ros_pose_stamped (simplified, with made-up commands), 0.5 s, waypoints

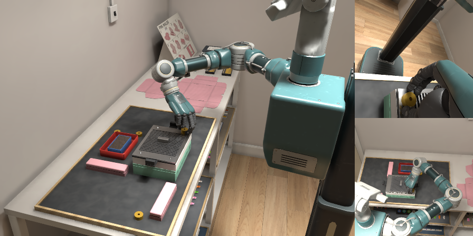R 430 -149 112, 0 0 -100, -92 40 0, 26, tips 15 26 125, 24 66 126, 6 68 125, -10 40 66, -21 39 60. Base. Camera 21 855 743, 35 -81 -48, -91 -41 2
pose: {position: {x: 0.4300, y: -0.1493, z: 0.1120}, orientation: {x: -0.549, y: 0.836, z: 0.001, w: 0.001}}
gripper: {position: 0.0255}
thumb: {thumb_x: 0.0150, thumb_y: 0.0264, thumb_z: 0.1246}
index: {index_x: 0.0235, index_y: 0.0663, index_z: 0.1257}
middle: {middle_x: 0.0061, middle_y: 0.0677, middle_z: 0.1254}
ring: {ring_x: -0.0101, ring_y: 0.0402, ring_z: 0.0660}
little: {little_x: -0.0212, little_y: 0.0388, little_z: 0.0599}
base: {forward: 0.0000, left: 0.0000, turn_left: 0.000}

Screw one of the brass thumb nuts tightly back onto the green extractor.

pose: {position: {x: 0.4295, y: -0.1505, z: 0.1115}, orientation: {x: -0.594, y: 0.804, z: -0.005, w: -0.003}}
gripper: {position: 0.0184}
thumb: {thumb_x: 0.0147, thumb_y: 0.0297, thumb_z: 0.1238}
index: {index_x: 0.0238, index_y: 0.0605, index_z: 0.1252}
middle: {middle_x: 0.0061, middle_y: 0.0633, middle_z: 0.1245}
ring: {ring_x: -0.0101, ring_y: 0.0402, ring_z: 0.0659}
little: {little_x: -0.0210, little_y: 0.0387, little_z: 0.0599}
